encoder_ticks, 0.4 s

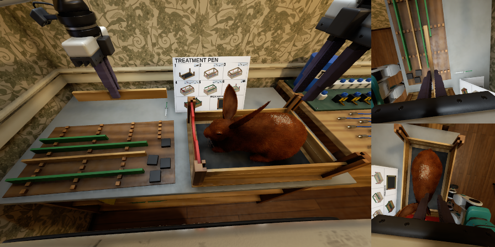R joints 131 61 -103 102 115 -109 -47, 397 -324 1151, -1 0 -100, -100 0 1, 26. L joints 115 37 -101 85 109 -97 -43, 505 210 1090, 0 0 -100, 100 1 0, 9. Torso joints 376. Base. Head -3 50. Camera 147 -4 1341, 64 -3 -77, -5 -100 0
3537,2740,877,3207,3355,811,1514,26,3361,2469,899,3010,3291,950,1563,9,376,0,0,2048,2013,2616

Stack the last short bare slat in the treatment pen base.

3530,2586,892,3053,3380,808,1513,26,3406,2301,941,2939,3362,916,1669,0,375,0,0,2048,2014,2615
